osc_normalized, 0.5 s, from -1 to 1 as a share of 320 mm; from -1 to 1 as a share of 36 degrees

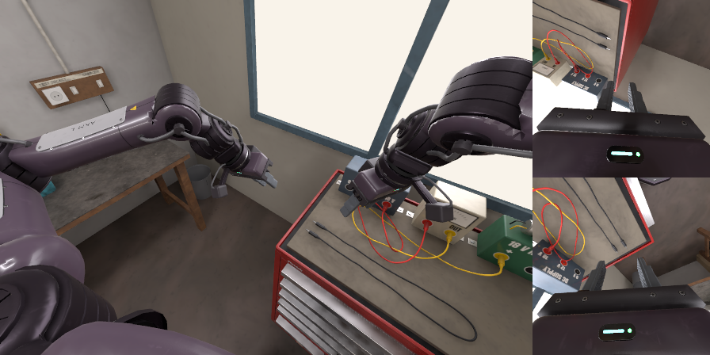R 477 -23 229, 11 21 -97, -76 65 5, 53. L 491 199 199, 44 -38 -81, 16 93 -34, 24. Base. Camera 132 37 588, 66 31 -69, 42 -91 0

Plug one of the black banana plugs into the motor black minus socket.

[0.161, 0.118, -0.312, 0.106, -0.121, 0.465, 0.56, -0.001, 0.000, 0.000, 0.000, 0.000, 0.000, 0.56, 0.000, 0.000, 0.000]
